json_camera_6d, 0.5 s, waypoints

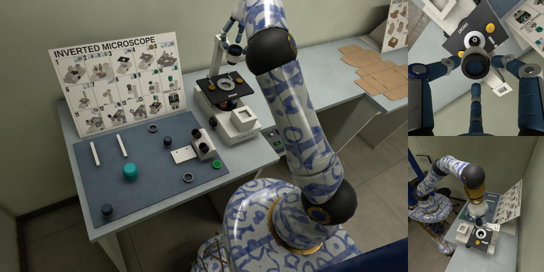R 109 -303 820, -16 59 79, -70 -63 33, 54, tips 0 -35 146, 31 17 147, -30 18 146. Base. Camera 754, 14 -61 -78
{"arm": {"position": [0.109, -0.303, 0.820], "rotation": [-0.691, 0.506, -0.516, -0.705, -0.630, 0.327], "gripper": 0.054, "thumb": [0.000, -0.035, 0.146], "index": [0.031, 0.017, 0.147], "middle": [-0.030, 0.018, 0.146]}, "base": [0.000, 0.000, 0.000]}

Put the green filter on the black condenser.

{"arm": {"position": [0.105, -0.233, 0.726], "rotation": [-0.691, 0.512, -0.510, -0.707, -0.627, 0.327], "gripper": 0.055, "thumb": [0.000, -0.035, 0.146], "index": [0.031, 0.017, 0.147], "middle": [-0.030, 0.017, 0.146]}, "base": [0.000, 0.000, 0.000]}
